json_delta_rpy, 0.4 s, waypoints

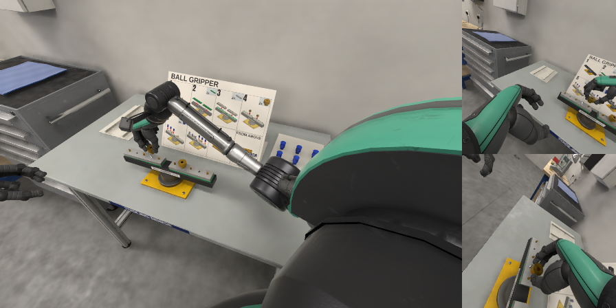R 580 -179 144, -3 -1 -100, 95 31 -3, 19, tips 14 29 124, 24 63 126, 6 64 125, -10 43 56, -22 42 51. L 588 93 183, -15 -75 -64, -98 20 0, 40, tips 15 -19 124, 24 -75 125, 7 -74 125, -10 -40 66, -22 -39 59. Base. Head -42 43. Camera 73 -55 568, 53 -49 -70, -67 -74 2

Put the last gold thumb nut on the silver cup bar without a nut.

{"right": {"position": {"x": 16.5, "y": 6.4, "z": -13.1}, "rotation": {"roll": 0.3, "pitch": -0.6, "yaw": 1.4}, "grip": 0.05, "thumb": {"thumb_x": 1.2, "thumb_y": 11.5, "thumb_z": -2.9}, "index": {"index_x": -0.8, "index_y": -5.5, "index_z": -2.3}, "middle": {"middle_x": -0.2, "middle_y": -4.1, "middle_z": -1.4}, "ring": {"ring_x": -0.2, "ring_y": 0.3, "ring_z": -0.1}, "little": {"little_x": 0.4, "little_y": 0.0, "little_z": -0.1}}, "left": {"position": {"x": -0.2, "y": 0.0, "z": 0.2}, "thumb": {"thumb_x": 0.2, "thumb_y": -0.4, "thumb_z": 0.0}, "index": {"index_x": 0.0, "index_y": 0.3, "index_z": 0.0}, "middle": {"middle_x": 0.0, "middle_y": 0.3, "middle_z": 0.0}, "ring": {"ring_x": 0.0, "ring_y": 0.0, "ring_z": 0.1}, "little": {"little_x": 0.1, "little_y": 0.0, "little_z": 0.1}}, "base": {"forward": -0.2, "left": 0.1, "turn_left": 0.0}, "head": {"pan": 0.2, "tilt": -0.1}}
